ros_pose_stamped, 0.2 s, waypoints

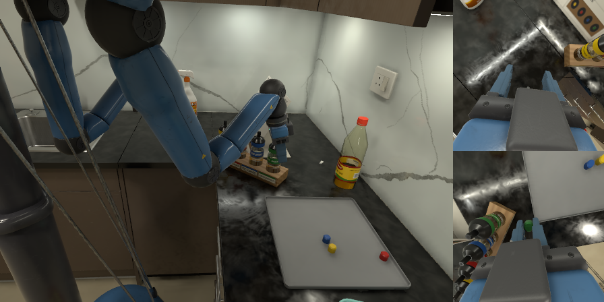R 563 -226 167, 18 -18 -97, -70 -72 0, 20. L 480 307 183, 62 0 -78, 0 -100 0, 64. Base. Camera -138 -650 616, 63 61 -48, 71 -70 5
right_pose: {position: {x: 0.5627, y: -0.2260, z: 0.1672}, orientation: {x: 0.918, y: -0.374, z: 0.121, w: 0.050}}
right_gripper: {position: 0.0196}
left_pose: {position: {x: 0.4798, y: 0.3072, z: 0.1831}, orientation: {x: -0.944, y: -0.001, z: -0.329, w: 0.001}}
left_gripper: {position: 0.0642}
base: {forward: 0.0000, left: 0.0000, turn_left: 0.000}

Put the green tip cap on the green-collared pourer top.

right_pose: {position: {x: 0.6227, y: -0.1668, z: 0.2062}, orientation: {x: 0.908, y: -0.398, z: 0.121, w: 0.052}}
right_gripper: {position: 0.0137}
left_pose: {position: {x: 0.4804, y: 0.3066, z: 0.1829}, orientation: {x: -0.944, y: -0.001, z: -0.329, w: 0.000}}
